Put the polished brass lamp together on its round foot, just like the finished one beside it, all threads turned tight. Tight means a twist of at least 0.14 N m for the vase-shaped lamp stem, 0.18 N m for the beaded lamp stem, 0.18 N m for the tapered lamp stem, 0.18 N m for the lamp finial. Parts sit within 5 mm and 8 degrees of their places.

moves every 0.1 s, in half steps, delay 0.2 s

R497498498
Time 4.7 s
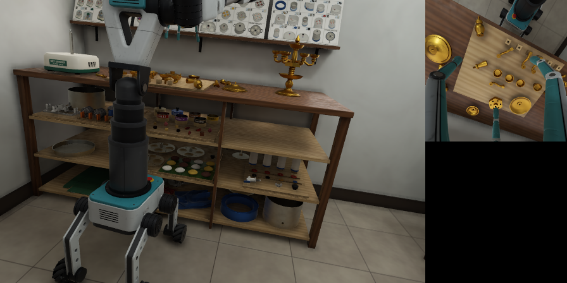C519 R454491632500600500403500524175t500404700i583548700m417548700e530432583

hold
R493498500502500501500
R488498504503502502500
R482498510507504504500e500500500
R474498514507506507500e499494497
R466498519511508509500e500492496
R459498523513510513500e500492496
R451498528515512517500e500492496
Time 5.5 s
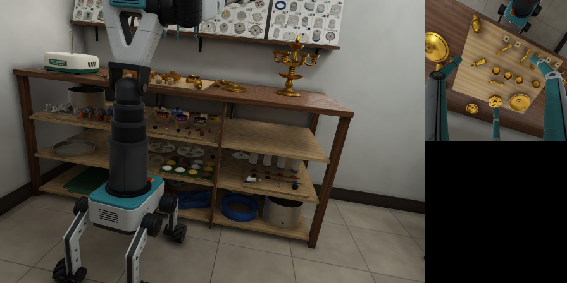C519 R450491635496600504404495527175t500404700i583548700m417548700e529431583

R445494534518512521500e498490496
R438490537519512522500e494488498
R432486539520512525500e494488498
R425482540522512528500e496486495
R420478539523512531500e496486495
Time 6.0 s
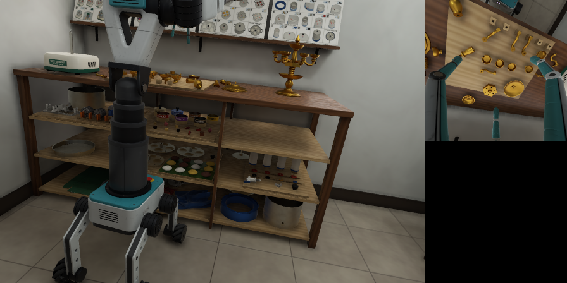C519 R437490644483597518409478534175t500404700i583548700m417548700e527428583

R414472538522512536500e495482492
R409466534521510537500e494478491
R404458531522506540500e494478491
R401452524521502545500e495478490
R399446516520500546500e494480491
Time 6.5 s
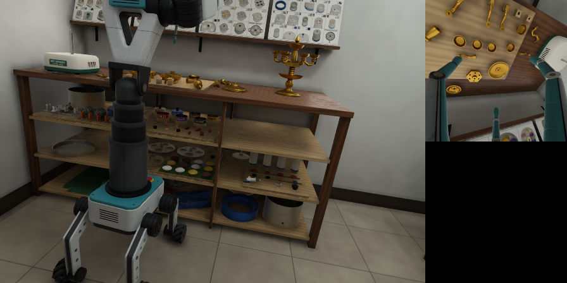C519 R418483654462585535421450535175t500404700i583548700m417548700e524422582

R396440507519496548500e492478490
R396430500520490546500e489476491
R399424495525484542500e489476491
R416424491534478532500e490482494
R433436490540476519500e491486496
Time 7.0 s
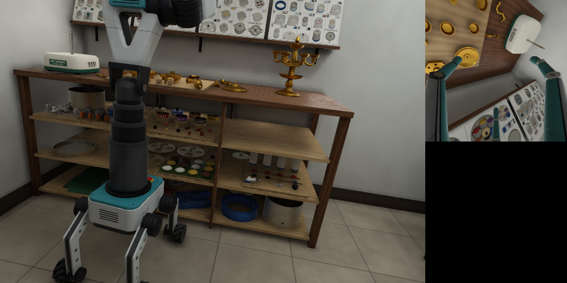C519 R394468658435561545442422522175t500404700i583548700m417548700e521416580

R447450487542474508500e491492499
R454464482539476502500e493494500
R459476476533478500500e493494500
R465490473527480498500e494496501
R471504467521480497500e492496502
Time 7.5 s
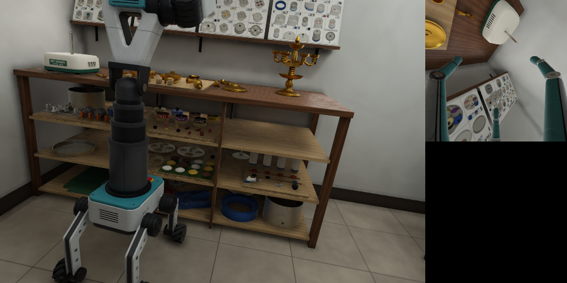C519 R381456655423543547446417488175t500404700i583548700m417548700e517412580

R475518465516482494500e494496501
R482532462513482491500e493494500
R487546458510482488500e490494501
R491558454509478482500e490494501
R488562445515468476500e487498506
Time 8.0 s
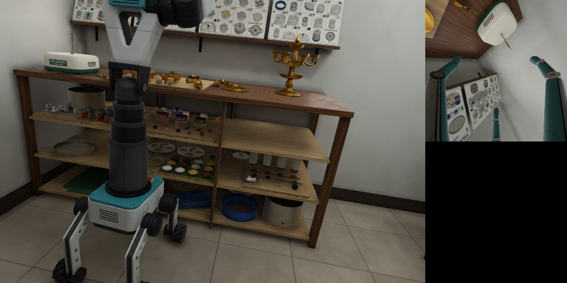C519 R376459648419541543445421472175t500404700i583548700m417548700e515410580

R479556432529448466500e482502513
R473546423547426456500e478508519
R476532423560408451500
R484522428565400451500
R501516443565400454500e478524531
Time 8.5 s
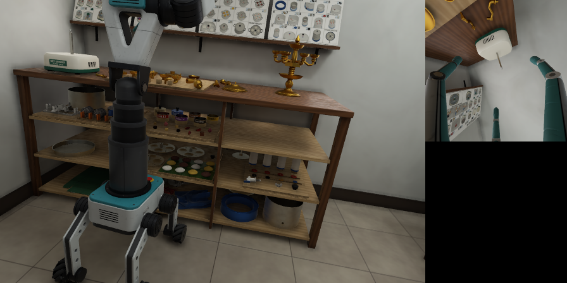C519 R372472633418553523446444437175t500404700i583548700m417548700e510410582

R515518458561404456500e478526531
R531520475558410459500e479526529
R543520489553416458500e478522526
R551518502548422459500e479522525
R558514513543428459500e476518523
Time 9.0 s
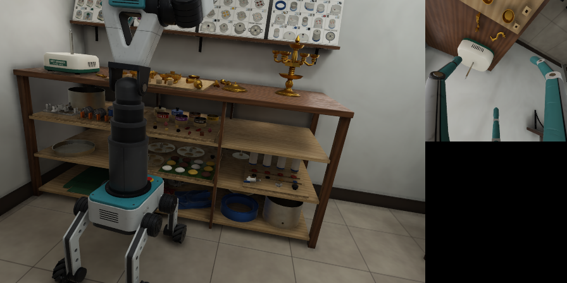C519 R376478622434575499498496400175t500404700i583548700m417548700e505414588

R562512521538434460500e480520520
R563506528534440462500e478518519
R564500529528446463500e479516518
R563496531523452465500e479516518
R562494530518456464500e479512515
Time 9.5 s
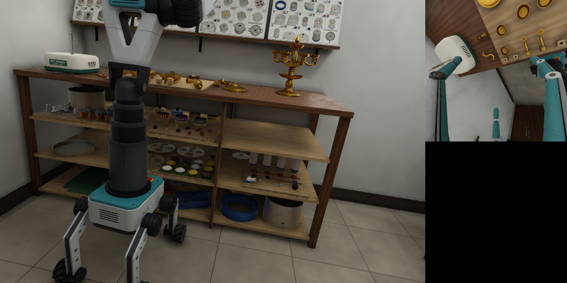C519 R393482626463593496554518418175t500404700i583548700m417548700e501418593

R557492530513462468500e481514514
R554490527511466472500e481514514
R549488524509472475500e488514511
R545490519508476477500e487508509
R538490515504480479500e490510508
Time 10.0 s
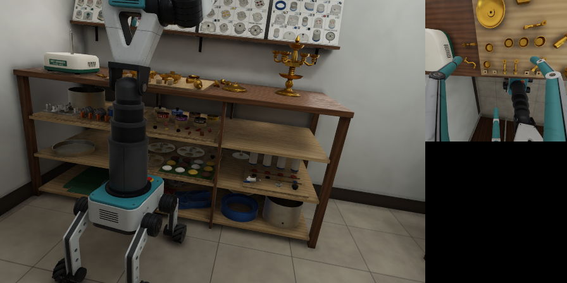C519 R407481632484599499578511438175t500404700i583548700m417548700e497421595

R532490513502484482500e488506507
R524490511501486487500e493510507
R517492506502490489500
R511494502
hold
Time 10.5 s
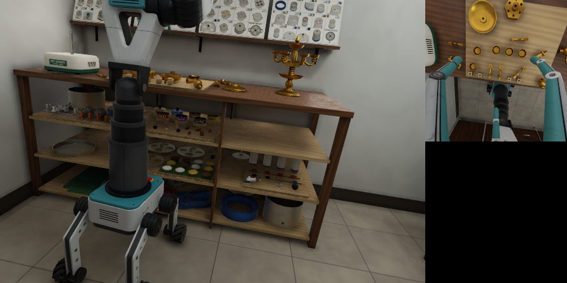C519 R416480636498600500586502449175t500404700i583548700m417548700e496422597

hold
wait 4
R495498497
R493496496
hold
hold
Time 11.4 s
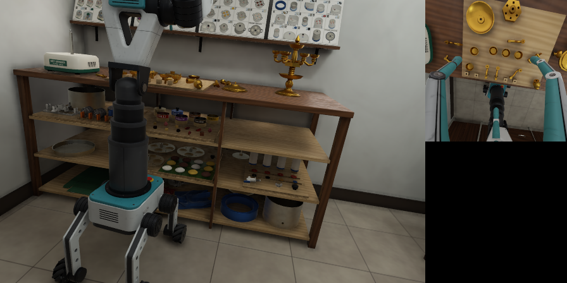C519 R417479636500600500587500451175t500404700i583548700m417548700e495422597

hold
R516494489t500501500i499500500m501500500
R538494477t500507500i494497500m506497500
R571516460498504499500t500512500i490494500m510494500
R594548446497506498500t500512500i490494500m510494500
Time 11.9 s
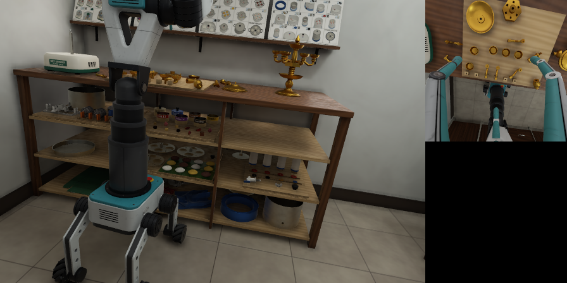C519 R419479634500600500587500451175t500406700i581547700m419547700e498422595

R608574439497508498500t500511500i491494500m509494500
R615584436497510498500t500511500i490494500m510494500
R613584435497512498500t500511500i491495500m509495500
R613584435495512497500t500511500i490495500m510495500
R612584436495512497500t500511500i490495500m510495500e607550438
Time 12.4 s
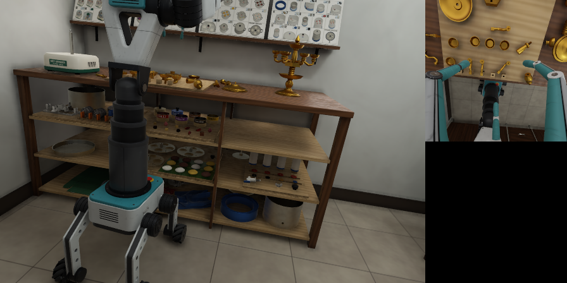C519 R445495620500600499583499445133t500428700i563536700m437536700e523430587

R612584436495510497500t500511500i490494500m510494500e609552427
R613584435495510497500t500511500i490494500m509494500e605552418
R613584435495510497500t500511500i490494500m510494500
R605584439497510498500t500511500i490494500m510494500
R592582445497508498500t500512500i490494500m510494500
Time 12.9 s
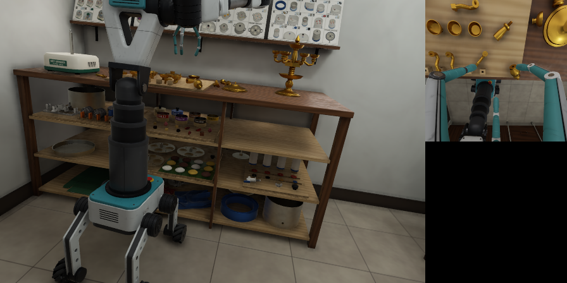C519 R470514606502600496578496438097t500446700i548528700m452528700e546441571

R564576460t500504500i495497500m504497500
R534562477t500514498i483490497m517490497
R509540489t500502500i498499500m503499500
Rt500510499i489493499m512494499
R497502498t500495501i506504501m494504501
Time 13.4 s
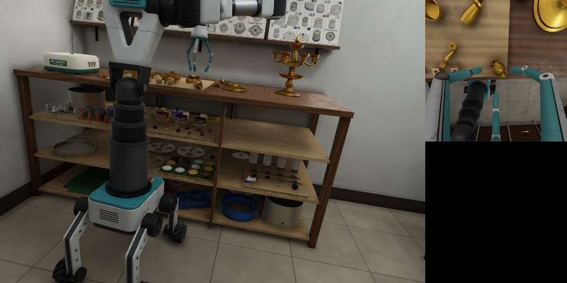C519 R481528599502600494577495436066t500459699i534520699m466520699e556451559

hold
hold
hold
hold
R497498501
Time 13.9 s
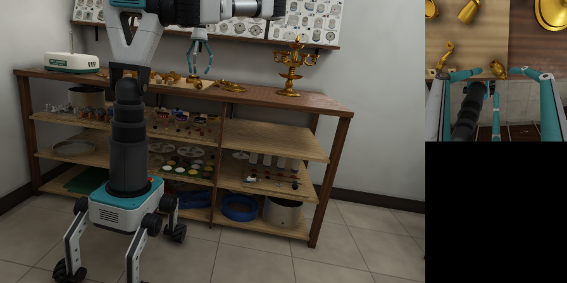C519 R481528599502600494577495436075t500456700i538522699m462522699e556451559

hold
hold
R498496499
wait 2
R509504494512532503500e523502457
R518510487523564508500e542510420
R525512483531590515500e551518390
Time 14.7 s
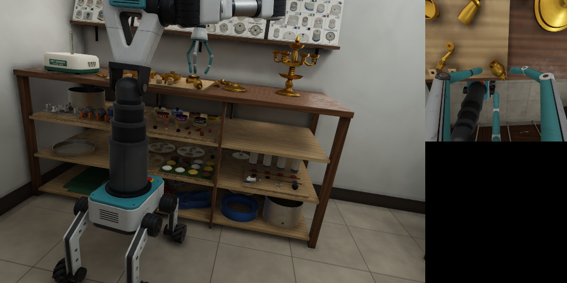C519 R481528599502600494576495436075t500456700i538522699m462522699e557451558

R524514482532596521500
R520516487529598526500
R516520489527594529500
R509532497522580528500
R502544504517562525500
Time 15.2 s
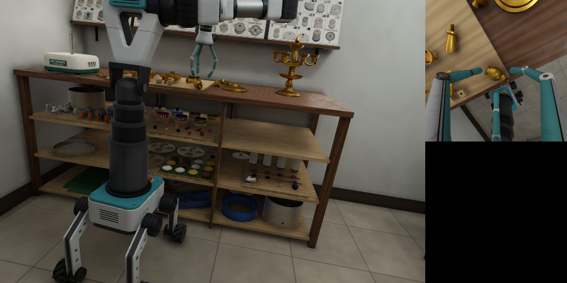C519 R486532598492598521512522403075t500456700i538522699m462522699e566457535

R496548509509538515500
R494542513
R494528510
R494516506
hold
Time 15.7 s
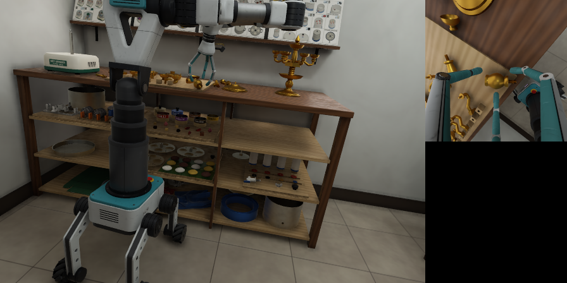C519 R487541600489594531481529406075t500456700i538522699m462522699e567462529

hold
R498500499
hold
hold
hold
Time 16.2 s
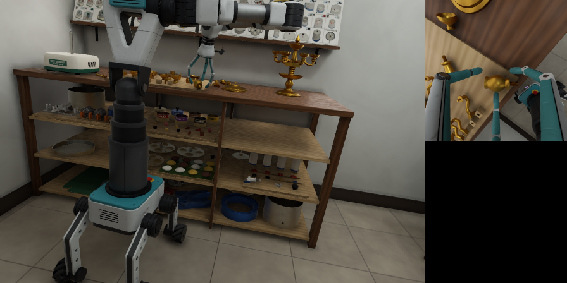C519 R486542600489594531481529406075t500456700i538522699m462522699e567463529

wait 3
R497500498
R498504496
hold
hold
R497500498
hold
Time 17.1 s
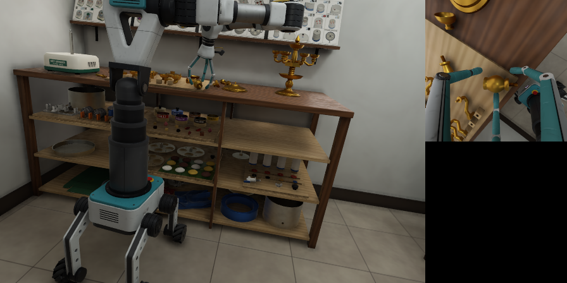C519 R487543600489594531481529406075t500456700i538522699m462522699e567463529

hold
Rt500503500i498498500m502499500
Rt500505500i496497500m504497500
Rt500505500
Rt500505500i496498500m504497500
Rt500505500i496498500m500500501
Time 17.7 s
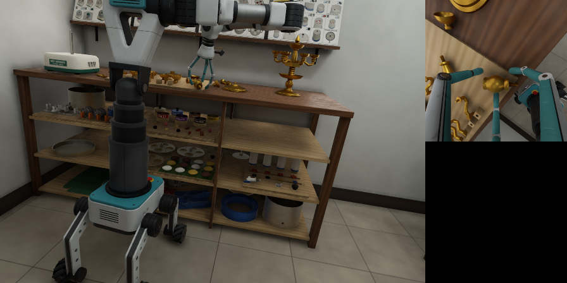C519 R486543600489594531481529406068t500460700i535520699m464521699e567463529

R498496499502500501500t500505500i496498500m500501500
Rt500505500i496498500
Rt500505500i496498500m501499499
Rt500506500i496498500m500499500
Rt500506500i496497500
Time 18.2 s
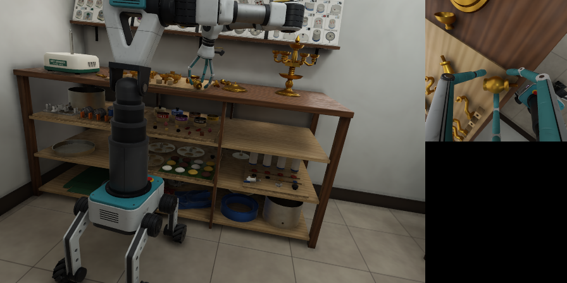C519 R486543600489594532481529406059t500469700i529517699m463522700e567463528

Rt500506500i496497500
Rt500506500i496497500
Rt500506500i496498500
Rt500506500i496498500
Rt500506500i496498500
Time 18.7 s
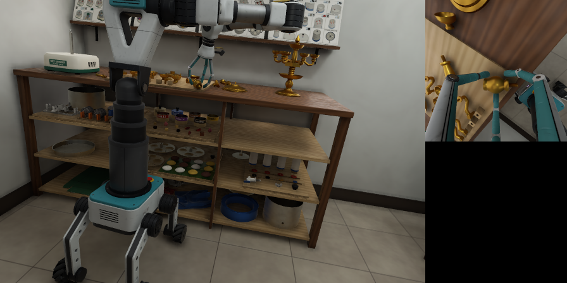C519 R486543600488594532481529406049t500478700i523513699m462522700e567463528

Rt500506500i496498500
Rt500506500i496498500
Rt500501500i496498501
Ri496498500
Ri496497500
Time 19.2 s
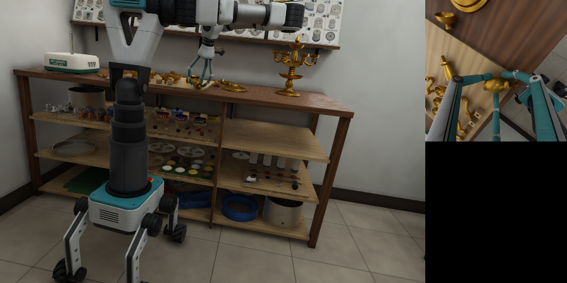C519 R486543600489594532481529406040t500484700i517510699m462522700e567463528

Ri495497500
hold
Rt500502500i499500500
Rt500510497i490494496m512494498
Rt500517494i481489492m521488496
Rt500520492i476486489m527485494
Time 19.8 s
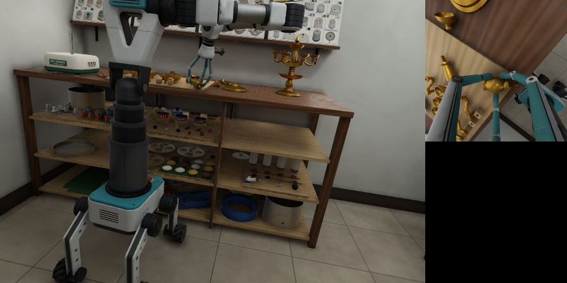C519 R487543600489594532481529406036t500485700i513507700m463521700e567463528

Ri477489490m527484493
R497494498t500517494i479496492m530481492
R497488498t500518493i477497491m534477490
R497478498t500514495i482501494m529480492
R497466498t500516494i477499491m532476490e498486489
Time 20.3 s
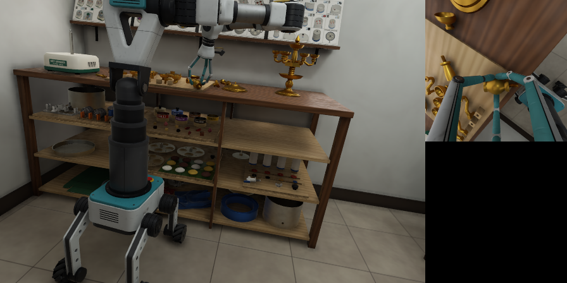C519 R486543600489594531481529406028t500491698i508500697m463523700e567463529

R497458498t500517493i474497489m535473488
R497454498t500520492i470496487m538471487
R497458498m536473488
R497464501t500519492i470497487m536475488
R498476499t499517493m538476488
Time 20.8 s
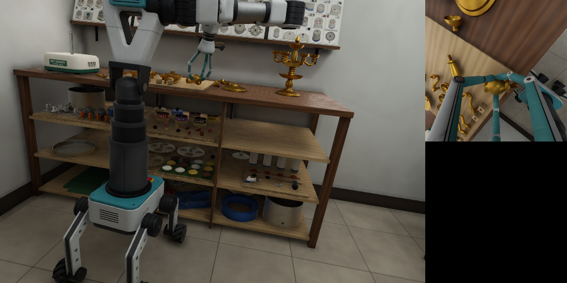C519 R486535600489594532481529406027t500493697i507503697m460520700e567460528

Rm541479488
Rt499514494m543482488
hold
Rt499513495m543482488
R496494502497498501500
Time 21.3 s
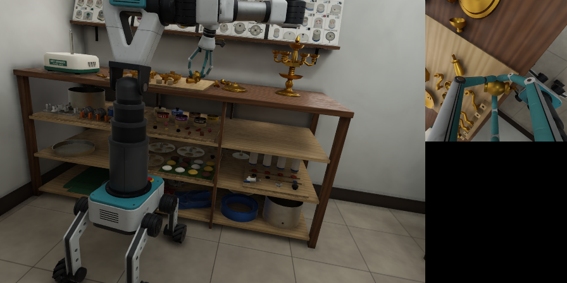C519 R487533600489594532481529406026t500495696i506505697m459521700e567460528

R495498516496492500500t499512496i471494487
R492504531492486497500t499512496i471496487
R490508548489476495500t499512495m540476487
R489512557484468495500t499512495i470498487
R490516560486466496500t499511495e480498568
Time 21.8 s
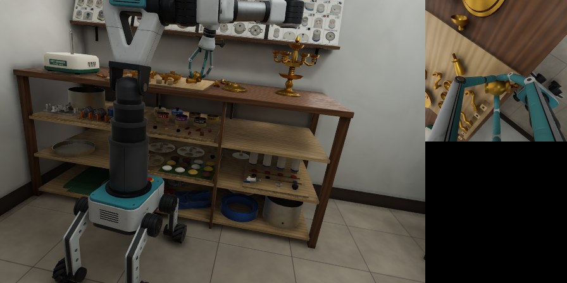C519 R486535604488596527489525404026t500495697i506504697m461524700e566459534

R491522554488472497500t499511495e480500561
R493526536492482497500t498511496i470499487e486502541
R495524518t498510496
R498516503t498510496
Rt498510496i471499488
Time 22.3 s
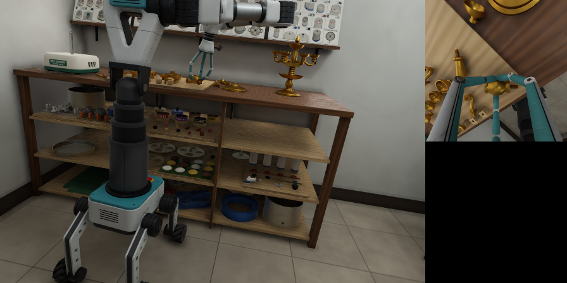C519 R485541614487598515507517402027t500494696i506504697m460523700e562459547

Rt498510496
Rt498510497
R497494498t498510497m541478487
Rt498510497
R497498498t498510496
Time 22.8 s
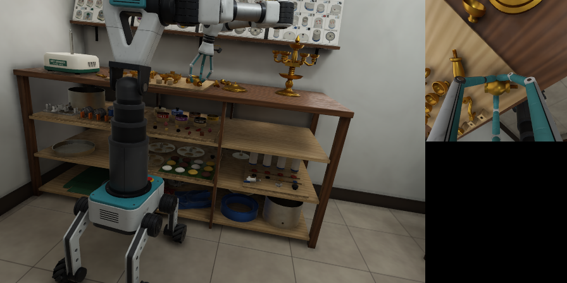C519 R485542614487598516507517402027t500494697i506504697m460523700e562459547

R497500498t498510496
R497502498t498510496
R497502498t498510496
R498504499t498510496i471500488
R498502499t498510496
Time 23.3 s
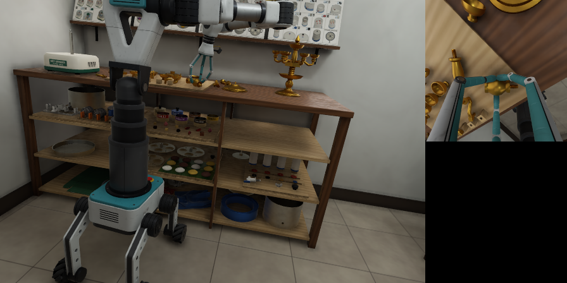C519 R485543614487598516507517402027t500494697i506504697m461524700e562460547

R497494498t498510496
Rt498510496
Rt498510496
Rt498510496
Rt498510496m541477487
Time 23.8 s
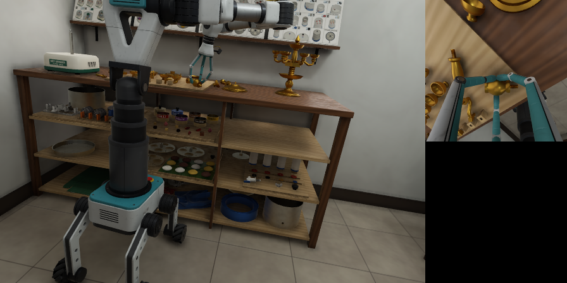C519 R485543614486598516507517402027t500494697i506504698m461524699e562460547

R498494499t498510496
R498498499t499507497i478500492m531482492
Rt500502499i492500497m511494498
Rt500499500i501500500m499500500
Rt500499500i501501500m499500500
Rt500498500i501501500m499500500
Rt500498500i502502500m499500500
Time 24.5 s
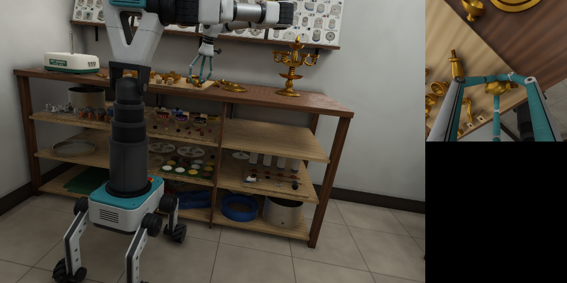C519 R485543614486598516507517402030t500493697i508504698m459525699e562460547

Rt500491500i507505500m496502500
Rt500479502i520512501m490505500
Rt500473502i523513501m487507500
Rt500474502i522513501m485508500
Rt500479501i518510501m485508500
Rt500486501i512507501
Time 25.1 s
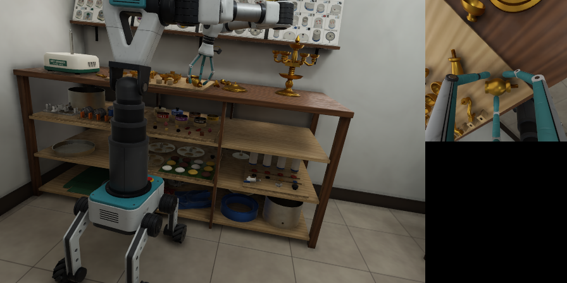C519 R485543614486598516507517402079t500463699i532518699m445532700e562460547

Rt500492500i507504500m496502500
Rm501499500
Rm503498500
Rm504498500
Rm504498500
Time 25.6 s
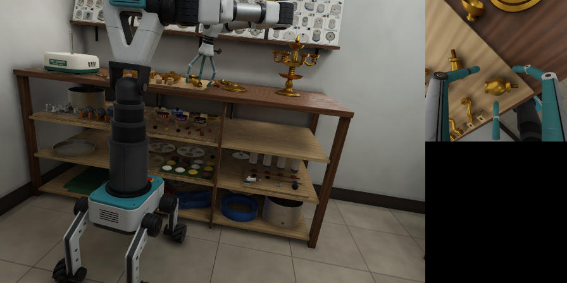C519 R485543614486598516507517402101t500449700i544526699m440535700e562460547

Rm504498500
Rm504498500
Rm504498500
Rm504498500
Rm504498500
Rm504497500
Rm504497500
Rm504497500
Rm504498500
Rm504498500
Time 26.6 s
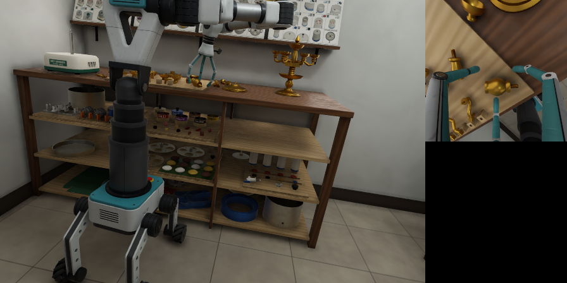C519 R485543614486598516507517402095t500449700i544526699m449529700e562460547

Rm504498500
R498494499m504498500
R498490499m503498500
R499484497
R502474494
R503462492
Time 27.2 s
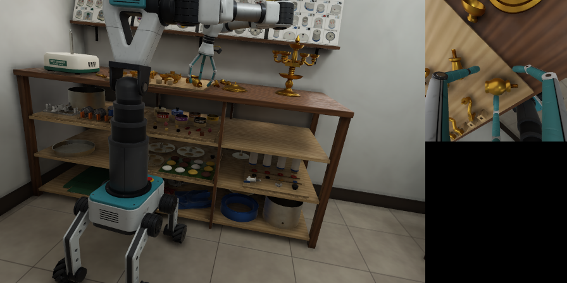C519 R485542614486598516507517402090t500449700i544526699m455526700e563460547

R504450491
R505444489
R503456492
R502476494
hold
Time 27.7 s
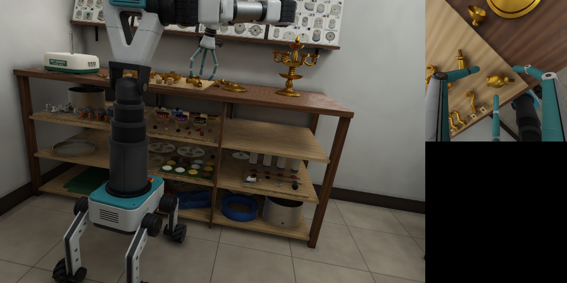C519 R486533613486598516507517402090t500449700i544526699m455526700e563457544

hold
hold
R496492500
R496480500501500498500e502508494
R497464498e501508491
R497448498503500499500e499502487
